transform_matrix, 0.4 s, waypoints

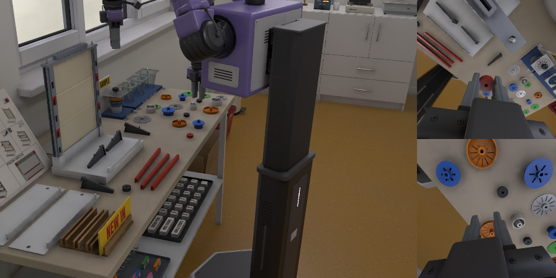R 444 -260 863, 1 0 -100, 100 0 1, 27. L 525 135 1141, 0 -1 -100, 81 -59 1, 26. Base. Camera -675 1284 1521, 52 -75 -41, -82 -58 3
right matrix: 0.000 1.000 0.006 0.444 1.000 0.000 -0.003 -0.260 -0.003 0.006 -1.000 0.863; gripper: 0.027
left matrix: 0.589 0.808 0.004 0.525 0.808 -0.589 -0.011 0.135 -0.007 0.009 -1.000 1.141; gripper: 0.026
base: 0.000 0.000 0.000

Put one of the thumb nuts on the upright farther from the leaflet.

left matrix: 0.047 0.999 -0.002 0.584 0.999 -0.047 -0.005 0.189 -0.005 -0.001 -1.000 1.187; gripper: 0.000
